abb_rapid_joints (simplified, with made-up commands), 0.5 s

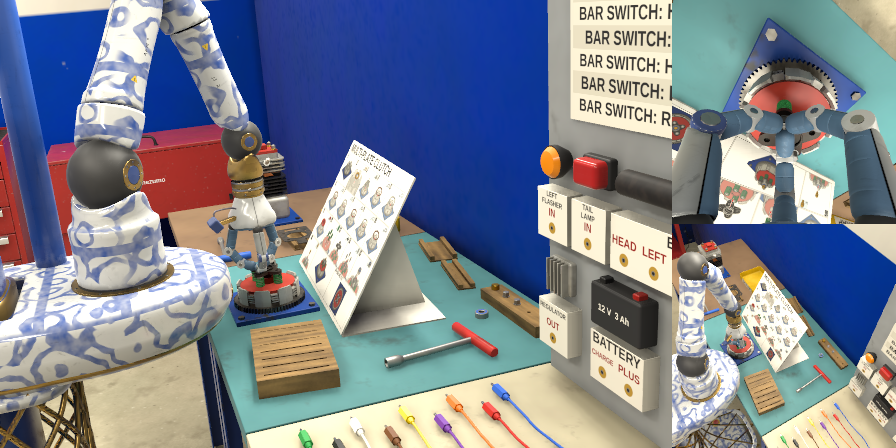R joints -52 24 -18 140 22 18 -80, 300 168 882, 1 -1 -100, -7 100 -1, 5, tips 0 -10 132, 9 5 132, -9 6 133. Torso joints 575. Base. Camera 104 -1188 1355, 24 93 -28, 96 -28 -9
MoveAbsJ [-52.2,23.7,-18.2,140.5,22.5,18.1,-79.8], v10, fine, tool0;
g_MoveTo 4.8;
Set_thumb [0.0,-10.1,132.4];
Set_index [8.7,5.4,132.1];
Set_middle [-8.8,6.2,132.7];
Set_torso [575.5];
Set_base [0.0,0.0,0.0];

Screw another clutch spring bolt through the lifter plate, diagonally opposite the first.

MoveAbsJ [-65.0,26.4,-31.9,140.6,38.8,20.5,-33.3], v150, fine, tool0;
g_MoveTo 0.0;
Set_thumb [0.0,-6.5,130.5];
Set_index [4.9,2.9,129.4];
Set_middle [-4.2,2.4,129.7];
Set_base [0.1,0.1,0.0];
